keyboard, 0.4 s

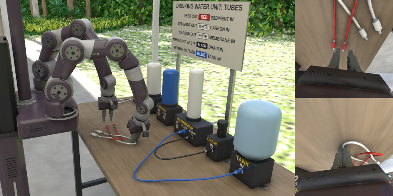R -51 620 1220, -21 91 36, -86 0 -51, 6. L -200 575 1368, -8 96 27, -97 0 -26, 26. Base. Camera 636, 1 32 95, 100 -2 0

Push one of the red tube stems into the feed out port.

L> f8 i1
